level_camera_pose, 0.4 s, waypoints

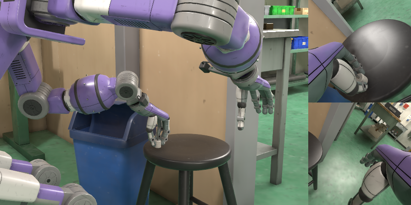R 251 265 999, 10 99 13, 62 -17 77, 96, tips 15 -12 123, 21 106 124, 4 107 125, -13 107 122. L 10 404 1223, 0 100 0, -80 0 -60, 15, tips 15 -30 124, 21 -60 126, 4 -60 125, -12 -55 122. Camera 878, 0 22 98, 100 1 0
R563566500510599513562483577096t500500500i500500500m500500500r500500500 L503601556500600500420500440015t500500500i500500500m500500500r500500500

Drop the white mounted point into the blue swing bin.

Rm499500500 L503582560501600500420500439000t501489497i499508498m500503499
